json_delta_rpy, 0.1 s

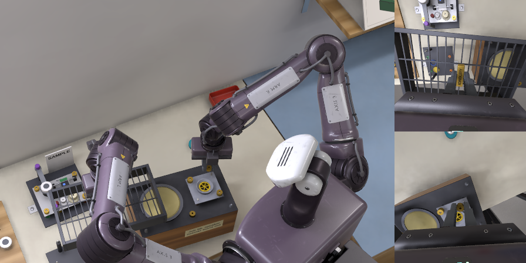R 394 -84 203, 0 0 -100, -65 -76 1, 15. L 485 215 246, 0 0 -100, -41 -91 0, 14. Base. Camera -234 713 1802, 38 -44 -82, -69 -72 7

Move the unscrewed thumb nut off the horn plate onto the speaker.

{"right": {"position": {"x": 6.8, "y": 3.0, "z": -0.1}, "rotation": {"roll": 0.2, "pitch": -0.2, "yaw": 3.6}, "grip": 0.00}, "left": {"grip": 0.00}}
